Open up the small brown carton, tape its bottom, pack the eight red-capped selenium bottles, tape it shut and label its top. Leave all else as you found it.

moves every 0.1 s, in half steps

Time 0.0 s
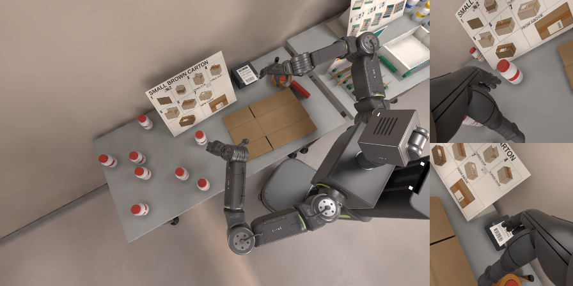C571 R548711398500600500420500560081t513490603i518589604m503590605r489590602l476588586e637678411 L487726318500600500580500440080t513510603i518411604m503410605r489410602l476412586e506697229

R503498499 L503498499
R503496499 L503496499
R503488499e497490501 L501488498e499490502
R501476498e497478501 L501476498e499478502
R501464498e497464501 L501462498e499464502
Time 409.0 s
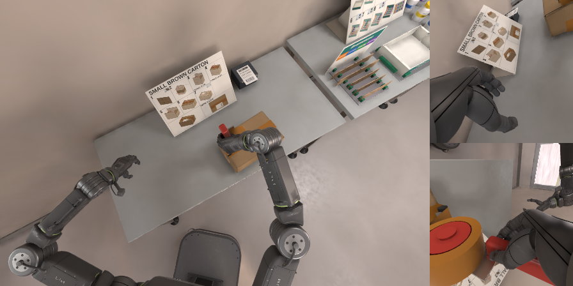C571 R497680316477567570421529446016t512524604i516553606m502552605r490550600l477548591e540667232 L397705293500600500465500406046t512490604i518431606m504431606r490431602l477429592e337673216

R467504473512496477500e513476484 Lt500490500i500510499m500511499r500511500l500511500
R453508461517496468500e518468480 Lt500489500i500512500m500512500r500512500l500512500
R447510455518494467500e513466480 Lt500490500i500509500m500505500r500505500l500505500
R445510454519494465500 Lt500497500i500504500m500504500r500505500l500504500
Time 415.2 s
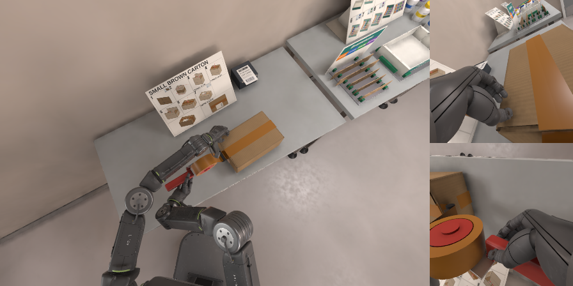C571 R453723288522497598510600501016t515524605i517554606m503551605r491548600l477547591e499661236 L493730335526596508447521418017t511475604i518445605m504445606r490445602l476443592e417682260

L503518495t501502501
Rt497535482r500497499l500499500 Lt502503501
Lt502505501
Lt502505502
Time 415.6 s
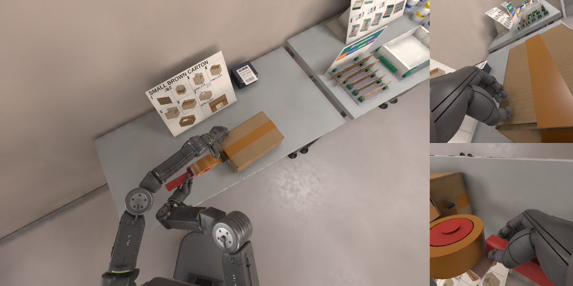C571 R452724288521497598510600501016t515524605i517554606m503551605r491548600l477547591e499662237 L492730335526596508448521417015t512473603i518445605m504445606r490445602l476443592e417682260

Lt502506502
Lt503507502
Rt496535482
Lt503508502
R504500502
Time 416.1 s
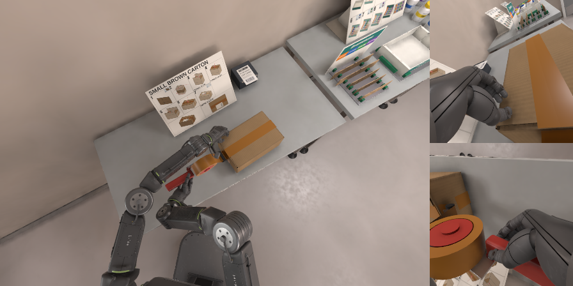C571 R452724288521497598510600501016t515524605i517554606m503551605r491548600l477546591e499663237 L492730335526596508448521417016t512474603i518445605m504445606r490445602l476443592e417682260

Lt503509503
R505502503
R504500502 Lt504510503
Rt495535482 Lt504511502
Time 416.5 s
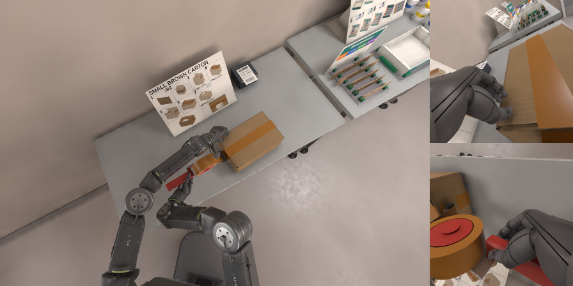C571 R453725289521497598510600501016t514524605i517554606m503551605r491548600l477546591e499663237 L492730335526596508447521417016t512474604i518445605m504445606r490445602l476443592e417682260

hold
Lt504512502
hold
R506496501500500496500 Lt505513502
R510492503495500484500 L505518496
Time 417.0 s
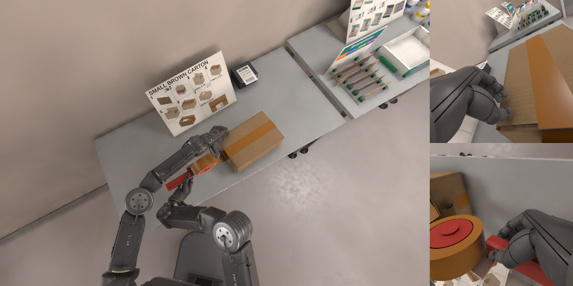C571 R453725289521497598510600501016t514524605i517554606m503552605r491548600l477546591e499663237 L492730335526596508447521417016t512474604i518445605m504445606r490445602l476443592e417682260

R515490506494498478500 Lt505514502
R517492507494498481500
R517496507 Lt505515502
R516500509498500495500
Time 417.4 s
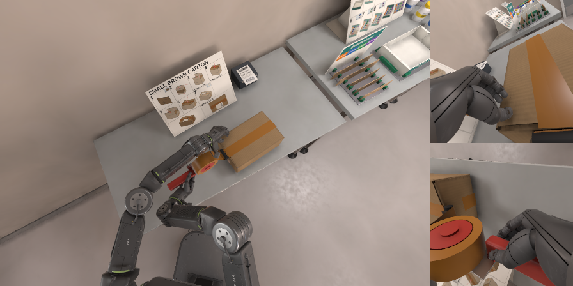C571 R454724290520498598518598498016t513524605i517554606m503552605r491548600l477546591e499662237 L492730335526596508447521418016t512474604i518445605m504445606r490445602l476443592e417682260

R516500509 Lt505516502
R518502510
R518500510 Lt505517502
hold
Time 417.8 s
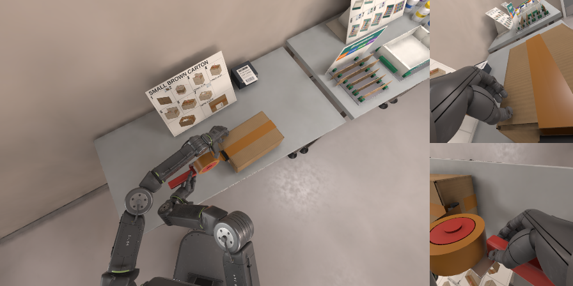C571 R456724291520500598519598497016t514524605i516554606m503551605r491547600l477546591e500662237 L492730335526596508448521418016t513474604i518445605m504445606r490445602l476443592e417682260

Lt505518502
Lt505519502
hold
Lt505519502
Lt505520502
R507500504
R509504505 Lt505521502
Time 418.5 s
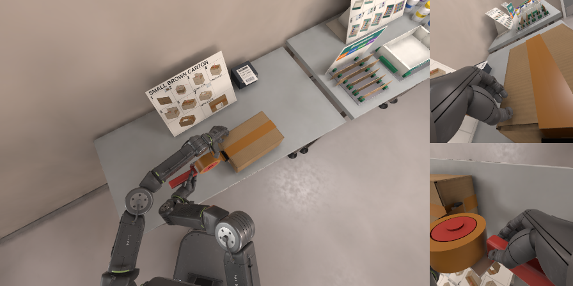C571 R456724291521500598518598496016t514524605i515555606m503551605r491546600l477546591e501662237 L492730335526596508447521418016t513474604i518445605m504445606r490445602l476443592e417682260

R509508505t494535482i501473488r500499500
R510514503
R510518503i501475489e501520507 Lt505522502
R508520502
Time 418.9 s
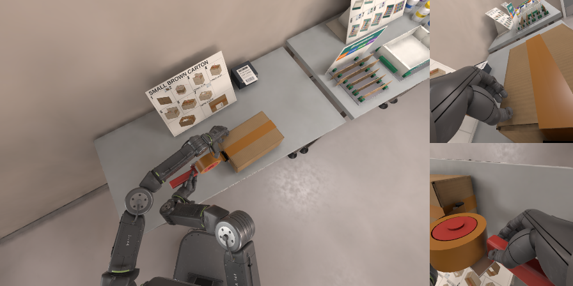C571 R457726291520500598518598496016t515524605i516555606m503551605r491546600l477546591e501663237 L492730335526596508447521418017t513474604i518445605m504445606r490445602l476443592e417682260

R507518504
R507512504
hold
Lt506522501
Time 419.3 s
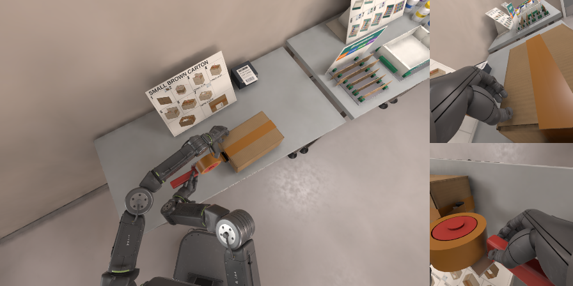C571 R457729291520500598518598496017t515524605i516555606m503551605r491546600l477546591e501665238 L492730335526596508447521418017t512475604i518445605m504445606r490445602l476443592e417682260

hold
Lt506523501
hold
R504498500
R496498495
R486500488e473496495
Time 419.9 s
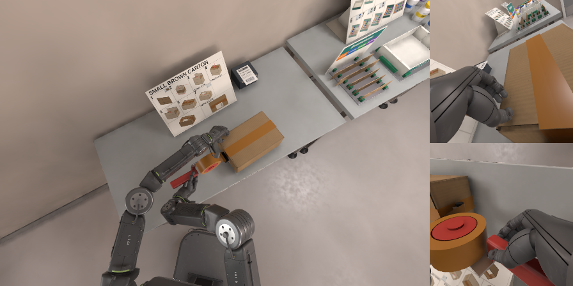C571 R456729291521500598518598496016t515524605i516555606m503551605r491546600l477546591e501666238 L492730336526596508447521418018t513476603i518445605m504445606r490445602l476443592e417682260

R477498483e464494492 Lt506522502
R477498483t493535481i500473488e464492492 L498500495t506529500i500493500m500492499r500493500l500493500e500494500
Re474494493 L489466499t507537498i500487500m500487499r500487500l501490500
Rt496535482i499475489r500495498 L478428502t506539497i500488500m500487500r500487500l500487500
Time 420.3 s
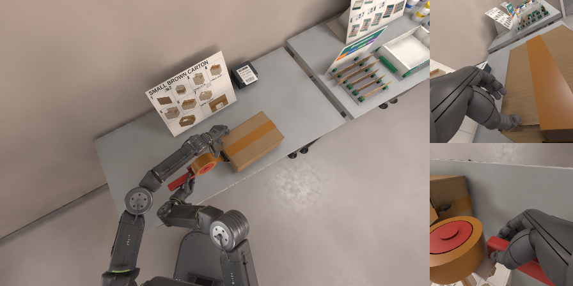C571 R453729289521499598519598497016t510524604i516554605m503552605r490550601l477547591e497664237 L492728336525596507447520418051t519500604i518436605m504436605r489436602l477435592e417681260

L469396506t503528494
L452382501t497498500i500491500m500491500r500491500l500490499
L424398488t495490503i500487500m500487500r500488500l500489498
Rt499535483i498477490 L400420479t495491504i500487500m500487500r500488500l500490497e399444488
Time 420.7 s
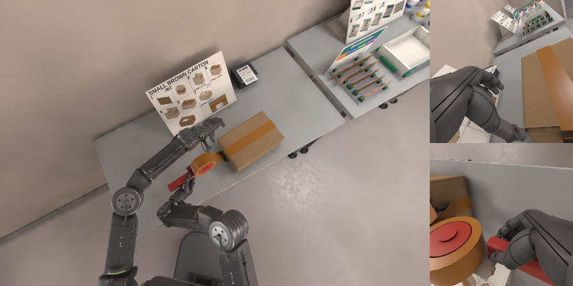C571 R453729289521499598519598497017t510524604i518553606m504552605r490550601l477548592e496664237 L484712336526596508448521417071t516506603i518423605m504423605r489423602l476421590e411673259

L382434474r500492500l500494497
L372440471t497499501
Rt500536482i496479491m500493498r501494498 L371442469t498499500
L371442469l500500501
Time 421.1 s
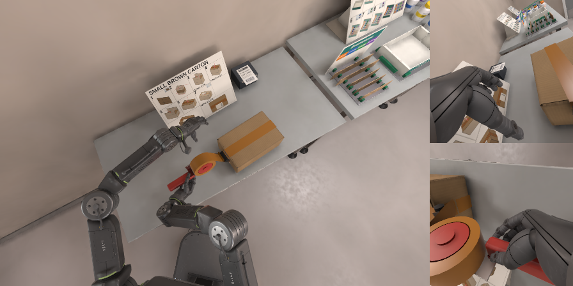C571 R453729289521499598519598497016t510522605i524551605m504551605r490550601l477548592e496664237 L465703333526596508448521417074t513504605i518418605m504417605r489417602l476418588e392666256

L371442469e394482460
Rt502538481i491484493m500495498r500495498l500497499 L371442469
L371442469l500499500
Rt504539481i493482492 L371442469
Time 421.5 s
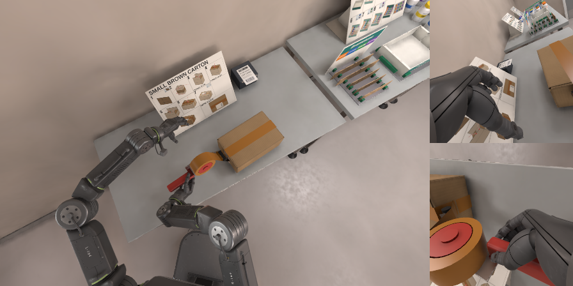C571 R453729289521499598519598497017t509524604i516554606m503552606r490549600l477547591e496664237 L445694329526596508448521418074t513504605i518418605m504417605r489417602l476417589e375663250

Rt504536482i499477489m500493497 L370442470
Rt503535483i502474488 L370442470e426502453
L370442470e433502452
L389450474
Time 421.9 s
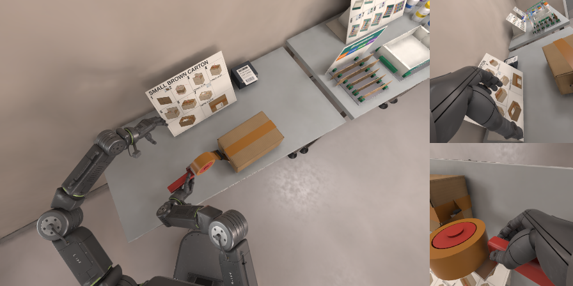C571 R453729289521499598519598497017t512524604i515555606m502553605r490548600l477546591e496664237 L428687326526596508448521417074t513504605i518418605m504417605r489417602l476417589e363663243

L426466480
hold
L488492493
L497496496
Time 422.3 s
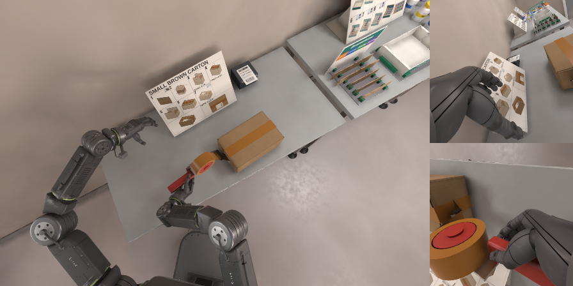C571 R453729289521499598519598497017t512524604i515555606m502553605r490548600l477546591e496664237 L418683324526596508447521418074t513504605i518418605m504417605r489417602l476417589e358663239

hold
hold
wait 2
R500496496
hold
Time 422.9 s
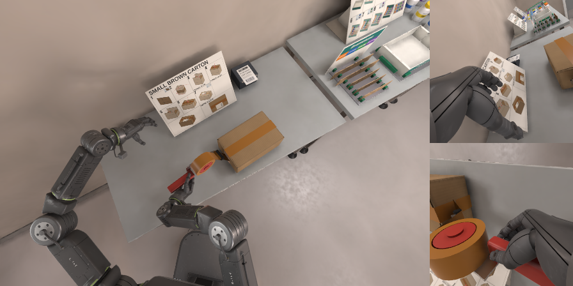C571 R453729289521499598519598497017t512524604i515555606m502553605r490548600l477546591e496664237 L418683324526596508447521417074t513504605i518418605m504417605r489417602l476417589e358663239

hold
R500496496
hold
hold
R504488497501506503500
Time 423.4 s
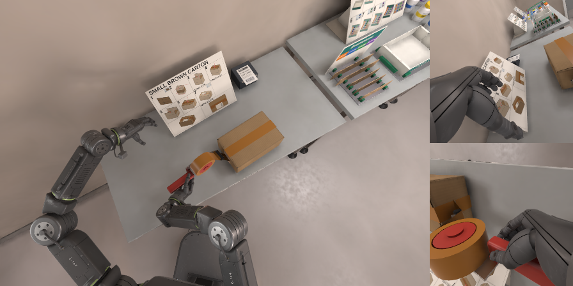C571 R453729289521499598519598497017t512524604i515555606m502553605r490548600l477546591e496664237 L418683324526596508447521417074t513504605i518418605m504417605r489417602l476417589e358663239

R507480499496514507500e499492497
R509474500494520511500e498486495
R511470501493520512500e501482494
R515462506489516519500e532484499
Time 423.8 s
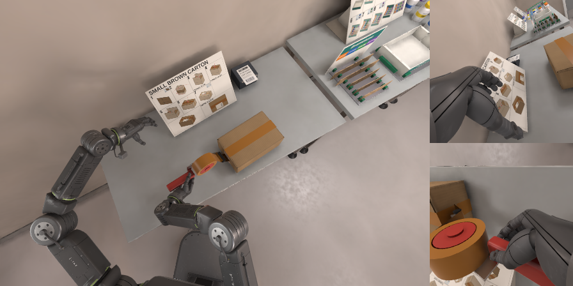C571 R454726289528503596514599493017t512524604i515555606m502553605r490548600l477546591e496662236 L418683324526596508447521417074t513504605i518418605m504417605r489417602l476417589e358663239

R524452511485510524500e565492506
R530444516481504531500e588498509
R533442518480500532500e596496504
R535442519479500534500e587484495
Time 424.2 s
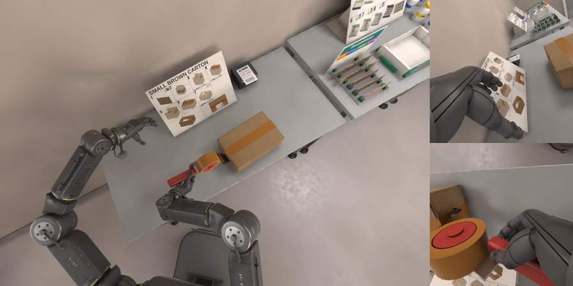C571 R457720291531517594499598483017t512524604i515555606m503553605r490548600l477546591e507661237 L418683324526596508447521417074t513504605i518418605m504417605r489417602l476417589e358663239

R533442518479500534500e574470486
R533440518479500534500e566464479
R530438516479500534500e562472482
R515432506479500534500e552480485
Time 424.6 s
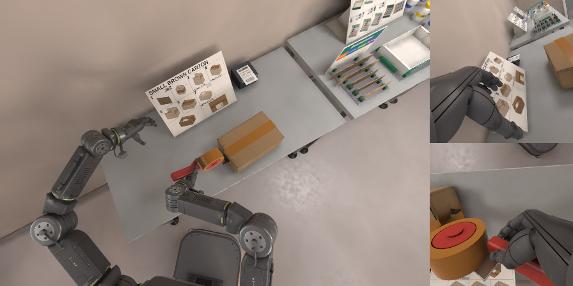C571 R462712294526533591481594471017t512524604i515555606m503552605r490548600l477546591e519656234 L418683324526596508447521417074t513504605i518418605m504417605r489417602l476417589e358664239

R498424495480500532500e537484486
R485420485478500531500e519472481
R481414481481500531500e513468480
R494408474483500527500e521466478
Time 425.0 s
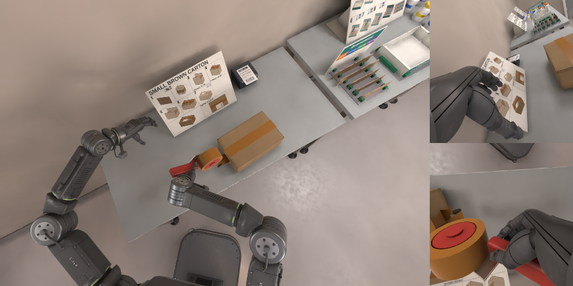C571 R461703293520546587466586462017t512524604i516555606m503552605r490548600l477546591e524652232 L418683324526596508447521417074t513504605i518418605m504417605r489417602l476417589e358664239

R510404465485500524500e532460470
R527400460487500520500e540454460
R536400456488500518500e540446451
R538398455489500517500e537442445
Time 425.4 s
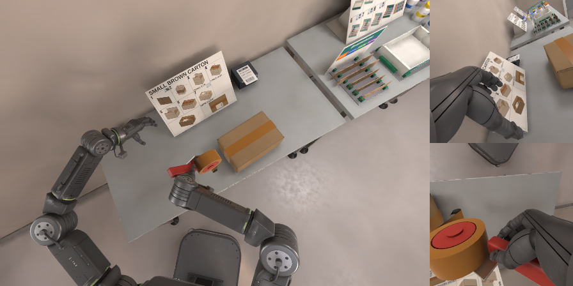C571 R463687288512556582454576454017t512524604i516555606m503552605r490548600l477546591e529646226 L418683324526596508447521418074t513504605i518418605m504417605r489417602l476417589e358663239

R536402456490500515500e529442443
R525428466493500512500e519456456
R516456479e510474474
Re501490489
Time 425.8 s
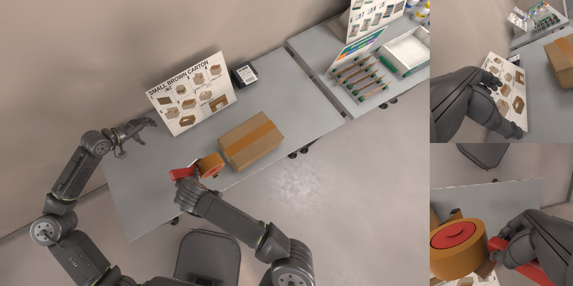C571 R467675282507561579448570451017t512524604i516555606m503552605r490548600l477546591e533638218 L418683324526596508447521418074t513504605i518418605m504417605r489417602l476417589e358663239

hold
hold
hold
R503496495501500498500
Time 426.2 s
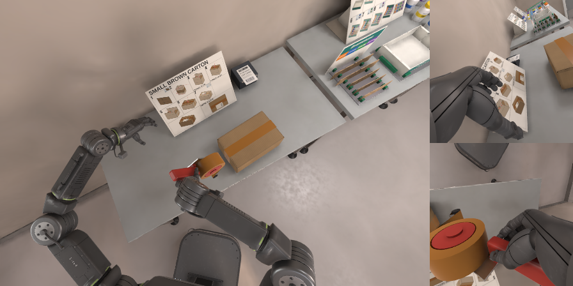C571 R467675282507561579448570451017t512524604i516555606m503552605r490548600l477546591e533638218 L418683324526596508447521417074t513504605i518418605m504417605r489417602l476417589e358664239

hold
R524500493498504508500 L500500487502500501500t500505499i500495500m500494500r500494500l500495498
R564506487495510527500 L497506471504502502500t500506499i500494499m500493500l500495497
R605510480491518545500 L494512456508502502500i500495499r500494500
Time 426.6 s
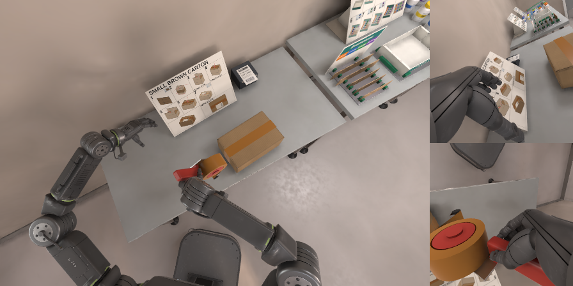C571 R471675282505563578442565451017t512524604i516555606m503552605r490548600l477546591e537639217 L417684323526596509447521418080t513509604i518413605m504412605r489412602l476414586e357664238

R632512474489522558500 L493514446508504502500l500498499
R645514472488524564500 L493514442510504503500
R645516472488524564500e649594419 L491514441508504502500
R644518474488524564500e633598411 L490516440508504502500
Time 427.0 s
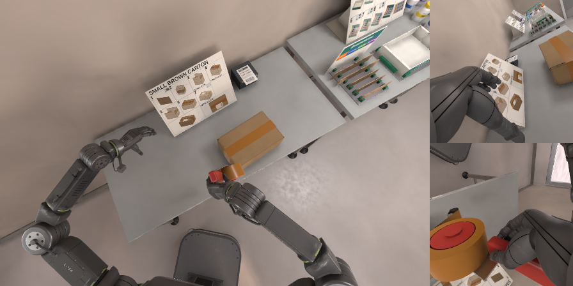C571 R492678277493567574419539456017t512524604i516555606m503552605r490549600l477546591e561651208 L416686314524596513445525420080t513510603i518411604m504411605r489410602l476412586e350666232

R645518472486524563500e616602404 L489518441508504502500
R645518472485526565500e600604400 L489516441508504502500
R647518473487526566500t502534483i500473488m501491496r499497499l500501501e583602397 L490516440508504502500
R647518473487526566500e566592395 L490516440508504502500
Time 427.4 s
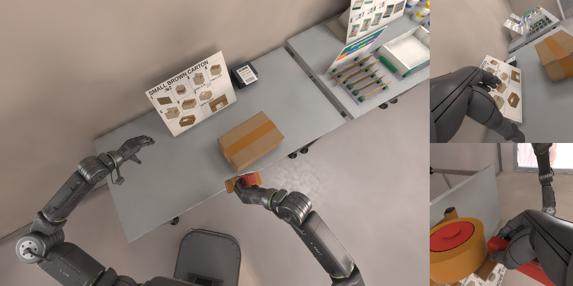C571 R513681273479567571406506466017t511524604i518554606m503552605r490549601l477547591e578666192 L414689306524596517444528422080t513510603i518411604m504411605r489410602l476412586e344670226

R647518473488524564500i499474489 L490518440508504502500
R645518472488524564500i498477490r501495498 L489518441508504502500
R645520472488524564500t504535483i497479491m500492497 L489518441508504502500
R645520472485524565500 L489518441508504502500
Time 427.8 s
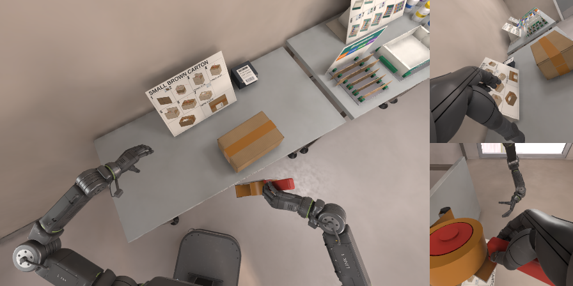C571 R535684269465562571406471479016t510524604i514553605m503552605r490549601l477547592e585679176 L413692298523595521442531425080t513510603i518411604m504411605r489410602l476412586e339674219

R644520474485526565500i501475489 L489518441508504502500
R642520473487526566500 L489518441508504502500
R642520473488526564500 L488516443508504502500
R620516477491522554500t505536483i499478490m501493497l499499499 L490514451505504503500
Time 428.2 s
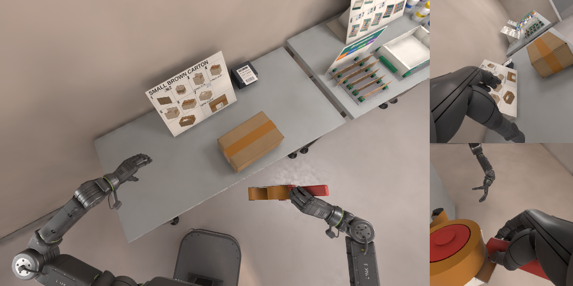C571 R556687265455553572420440494016t510522604i518551605m503551605r490550601l478548592e586686166 L411694289522594526440534427080t513510603i518411604m504411605r489410602l476412586e335680212

R580510482494514536500i498480491
L496504482502502501500
Rt506537483i496482492l499497499
Rt506539482i493489496m500495498
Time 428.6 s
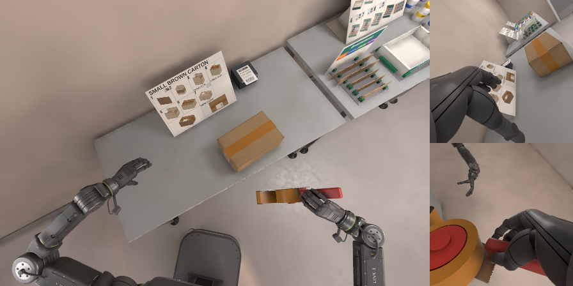C571 R564688263452549573427431498016t510521605i523549605m503550605r490550601l477550592e586687162 L411695286522594526439534428080t513510603i518411604m504411605r489410602l476412586e333682210

R499496497499500502500i494487495l500496499
Ri499480491m500494497
hold
Rt504535483i500476489m501492497r500494497
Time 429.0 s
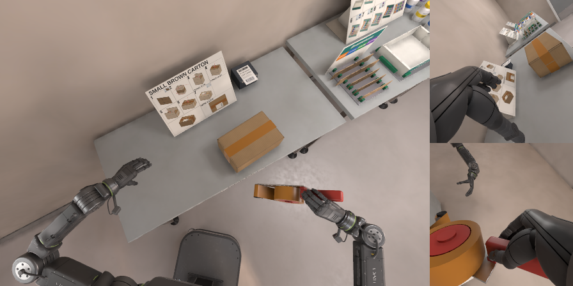C571 R564688263452549573427431499016t513524605i513552605m502552605r490549601l477548591e586687162 L410695286522594526439534428080t513510603i518411604m504411605r489410602l476412586e333682209

Ri504475488l500499500
R496496498 L496500498
R494496499i500477489l499499500 L494500499
hold
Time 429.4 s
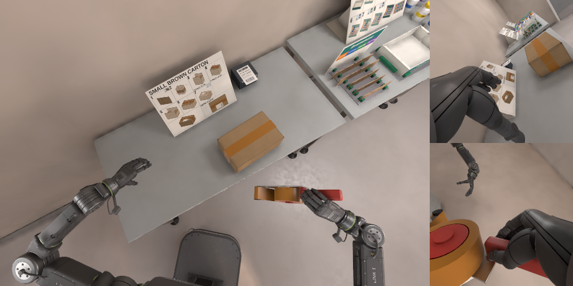C571 R564688264452549573427431499016t514523605i517552606m504551606r489549600l477548592e586687163 L410695286522594526439534428080t513510603i518411604m504411605r489410602l476412586e333682209

Rt502536482i499479490
Rt502537482i498481491
hold
Ri495485493m500494497l500498500
